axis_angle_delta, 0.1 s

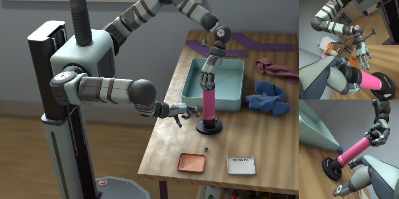R 439 59 73, 44 24 -86, 75 42 50, 70, tips 13 -3 105, 17 82 106, 4 78 106, -8 34 56. L 507 119 214, 0 -1 -100, 30 96 -1, 44, tips 10 -10 104, 19 -65 105, 4 -67 106, -11 -60 102. Base. Camera 831 -1401 1158, -30 79 -54, 95 31 -7

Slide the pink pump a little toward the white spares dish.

right position: 0.0 0.0 0.0; gripper: 8.1; thumb: 0.0 -0.6 -0.1; index: 0.2 0.8 -0.2; middle: 0.0 1.1 0.0; ring: 0.0 0.0 0.0
left position: -0.1 0.0 0.0; rotation: -0.86 0.40 0.30 0.2; gripper: 2.9; thumb: 0.7 -3.2 -0.8; index: -0.1 1.5 -0.3; middle: 0.0 1.0 -0.2; ring: 0.0 0.2 0.0
base: 0.0 0.0 0.0
